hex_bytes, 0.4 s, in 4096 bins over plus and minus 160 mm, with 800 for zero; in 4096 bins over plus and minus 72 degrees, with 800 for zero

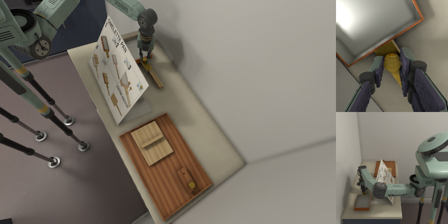R -3 768 709, 0 100 -1, 100 0 -2, 23. Base. Camera 824, 15 89 44, 99 -17 0

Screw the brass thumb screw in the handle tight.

7FE7FC8008077FFC03DF6800800800
